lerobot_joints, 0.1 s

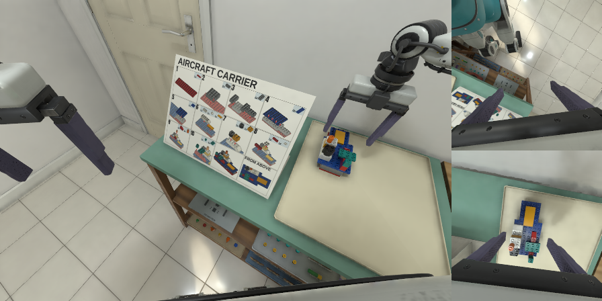R joints 102 61 -105 83 -84 86 54, 502 -416 106, 0 0 -100, -55 -83 0, 112. L joints 133 61 -109 123 -63 95 -119, 340 250 244, 0 0 -100, 0 100 0, 128. Torso joints 332. Base. Camera 146 -7 496, 64 -6 -77, -9 -100 0
{"right_j1.pos": 101.7, "right_j2.pos": 61.1, "right_j3.pos": -105.3, "right_j4.pos": 82.6, "right_j5.pos": -83.6, "right_j6.pos": 85.7, "right_j7.pos": 54.2, "right_grip.pos": 88, "left_j1.pos": 132.9, "left_j2.pos": 60.5, "left_j3.pos": -108.6, "left_j4.pos": 123.4, "left_j5.pos": -62.5, "left_j6.pos": 95.0, "left_j7.pos": -119.2, "left_grip.pos": 100, "t1.pos": 331.7, "forward.pos": 0.0, "left.pos": 0.0, "turn_left.pos": 0.0}

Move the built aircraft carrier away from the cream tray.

{"right_j1.pos": 101.5, "right_j2.pos": 61.1, "right_j3.pos": -105.3, "right_j4.pos": 82.6, "right_j5.pos": -83.7, "right_j6.pos": 85.5, "right_j7.pos": 54.2, "right_grip.pos": 88, "left_j1.pos": 132.9, "left_j2.pos": 60.5, "left_j3.pos": -108.6, "left_j4.pos": 123.4, "left_j5.pos": -62.5, "left_j6.pos": 95.0, "left_j7.pos": -119.2, "left_grip.pos": 100, "t1.pos": 331.7, "forward.pos": 0.0, "left.pos": 0.0, "turn_left.pos": 0.0}
